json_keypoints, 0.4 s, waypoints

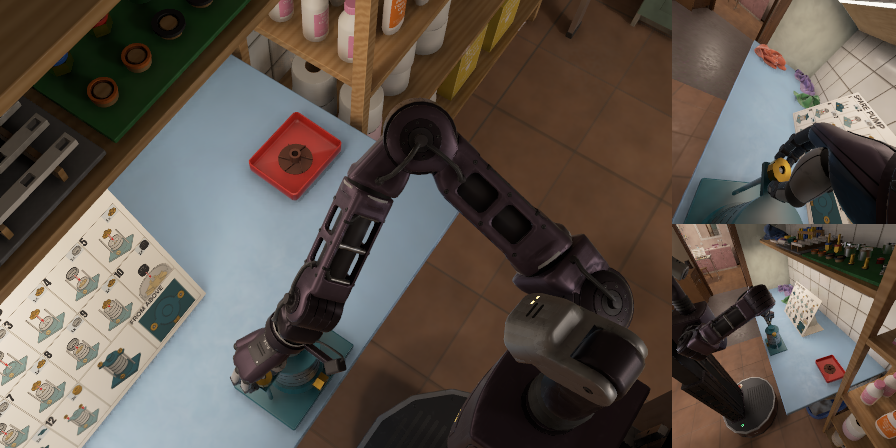R 392 131 170, 0 0 -100, 45 89 0, 21, tips 11 23 104, 20 57 105, 4 56 105, -9 36 47, -18 35 43. Base. Camera 160 277 1305, 24 -33 -91, -81 -59 1
{"arm": {"points": [392.4, 131.7, 290.3, 382.8, 113.2, 170.3, 401.3, 149.7, 170.2], "thumb": [11.0, 22.7, 104.3], "index": [20.3, 56.5, 105.1], "middle": [4.3, 55.9, 104.5], "ring": [-8.7, 35.9, 46.7], "little": [-18.2, 34.8, 43.0]}, "base": [0.0, 0.0, 0.000]}

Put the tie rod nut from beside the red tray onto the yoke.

{"arm": {"points": [391.2, 131.8, 289.9, 378.7, 128.3, 169.9, 404.3, 135.2, 170.0], "thumb": [14.6, 33.0, 102.1], "index": [19.2, 49.2, 103.1], "middle": [5.3, 50.9, 103.2], "ring": [-9.0, 35.3, 47.2], "little": [-17.9, 34.8, 43.1]}, "base": [-0.1, 0.0, 0.000]}
